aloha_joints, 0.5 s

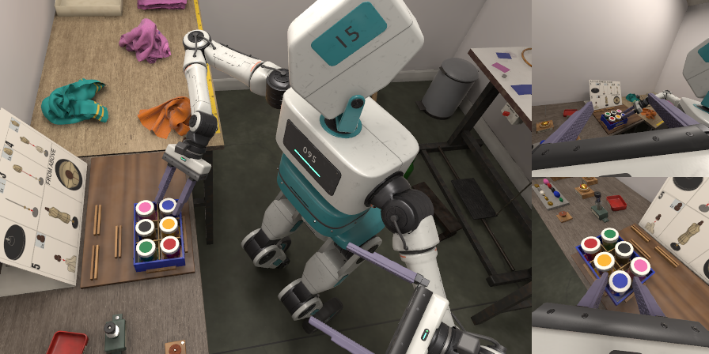R joints 84 74 -95 140 -132 59 57, 446 -208 86, 60 23 -77, 35 -94 0, 57. L joints 18 55 42 113 -48 86 0, 352 295 424, 39 -92 -7, -83 -39 40, 128. Torso joints 306. Base. Camera 646 393 1042, -42 -45 -79, -81 57 10
[0.319, 0.952, 0.735, 1.971, -0.843, 1.506, -0.003, 1.00, 1.467, 1.285, -1.663, 2.442, -2.308, 1.025, 0.997, 0.45, 0.306, 0.000, 0.000, 0.000]

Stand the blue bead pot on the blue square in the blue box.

[0.319, 0.952, 0.735, 1.971, -0.843, 1.506, -0.002, 1.00, 1.593, 1.382, -1.547, 2.478, -2.036, 1.096, 0.854, 0.63, 0.306, 0.000, 0.000, 0.000]
